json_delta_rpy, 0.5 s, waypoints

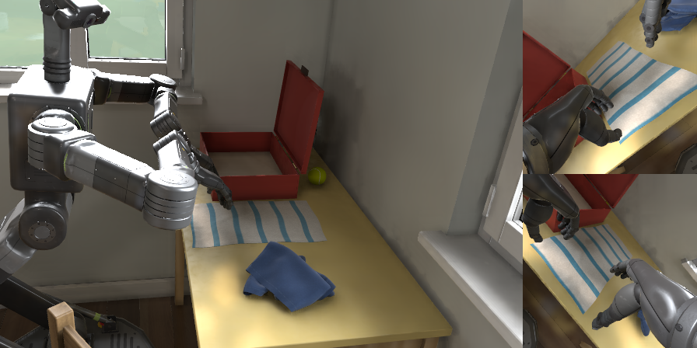R 389 -96 121, 0 0 -100, 94 33 0, 96, tips 15 -11 124, 21 104 125, 4 106 125, -13 106 122, -28 103 103. L 395 86 83, 0 0 -100, -99 15 0, 45, tips 15 -17 125, 21 -77 126, 4 -77 125, -12 -77 122, -27 -79 109. Base. Camera 225 -1331 818, 22 88 -43, 97 -21 8

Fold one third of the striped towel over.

{"right": {"position": {"x": -0.5, "y": 2.1, "z": -19.3}, "rotation": {"roll": 0.0, "pitch": 0.0, "yaw": 0.3}, "grip": 0.85, "thumb": {"thumb_x": 0.0, "thumb_y": 16.6, "thumb_z": 2.3}, "index": {"index_x": -0.1, "index_y": -10.8, "index_z": 1.9}, "middle": {"middle_x": 0.0, "middle_y": -5.9, "middle_z": 0.5}, "ring": {"ring_x": 0.1, "ring_y": -8.4, "ring_z": 0.0}, "little": {"little_x": -0.2, "little_y": -4.8, "little_z": 2.9}}, "left": {"position": {"x": 0.9, "y": -0.2, "z": -10.7}, "rotation": {"roll": 0.0, "pitch": -0.1, "yaw": 0.0}, "thumb": {"thumb_x": 0.1, "thumb_y": 0.2, "thumb_z": 0.0}, "index": {"index_x": 0.0, "index_y": -0.2, "index_z": 0.0}, "middle": {"middle_x": 0.0, "middle_y": 0.8, "middle_z": 0.5}, "ring": {"ring_x": 0.0, "ring_y": 0.2, "ring_z": 0.0}, "little": {"little_x": 0.0, "little_y": -0.6, "little_z": -0.1}}}
